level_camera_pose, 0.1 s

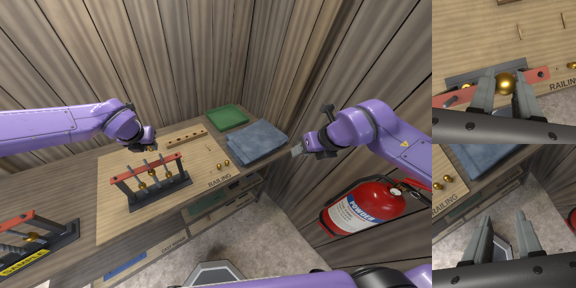R 285 367 318, -4 90 42, 100 0 8, 32. L -244 391 366, -3 90 42, 100 0 7, 26. Base. Head -5 46. Camera 682, 0 72 70, 100 0 0
R571592329496590542600500508032 L439598341497590542600500507026 B500500500 E500500

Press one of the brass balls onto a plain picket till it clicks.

L423597336493591541599500516000
